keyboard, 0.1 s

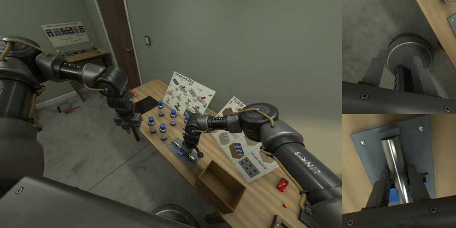R 107 696 332, 0 100 0, -72 0 -69, 28. L -191 484 348, 0 100 0, 99 -1 -10, 39. Base. Camera 727, 0 71 70, 100 0 0

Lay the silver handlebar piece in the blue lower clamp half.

R> z5
